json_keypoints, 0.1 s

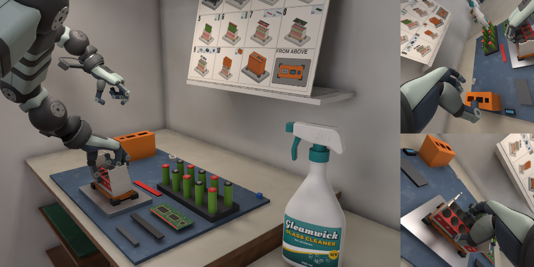R 443 54 70, 13 -1 -99, 99 5 13, 42, tips 13 11 104, 20 65 105, 5 65 105, -8 36 47. L 544 264 186, 0 0 -100, -70 71 0, 31, tips 12 -9 91, 13 -70 92, 5 -37 62, -8 -34 55. Base. Camera 192 -672 378, 55 79 -28, 81 -58 -2
{"right": {"points": [428.3, 55.6, 189.1, 413.0, 52.7, 66.2, 473.9, 55.5, 73.9], "thumb": [12.6, 10.9, 104.5], "index": [19.9, 64.9, 105.1], "middle": [5.4, 65.1, 105.3], "ring": [-8.2, 35.8, 46.8]}, "left": {"points": [543.2, 263.6, 305.6, 525.8, 281.8, 185.5, 561.8, 245.2, 185.7], "thumb": [12.4, -9.3, 91.0], "index": [12.6, -69.8, 91.7], "middle": [5.2, -36.6, 62.2], "ring": [-8.4, -34.0, 55.3]}, "base": [0.0, 0.0, 0.000]}

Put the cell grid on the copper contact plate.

{"right": {"points": [445.5, 55.3, 188.1, 424.6, 51.5, 67.7, 471.2, 53.7, 68.7], "thumb": [14.4, 33.7, 100.4], "index": [18.9, 53.6, 103.3], "middle": [4.6, 54.0, 102.8], "ring": [-8.2, 35.9, 46.7]}, "left": {"points": [543.7, 262.6, 305.6, 526.2, 281.0, 185.5, 562.3, 244.3, 185.7], "thumb": [12.3, -9.2, 90.9], "index": [12.3, -69.9, 91.6], "middle": [5.2, -36.7, 62.3], "ring": [-8.3, -34.0, 55.4]}, "base": [-0.1, 0.2, 0.000]}
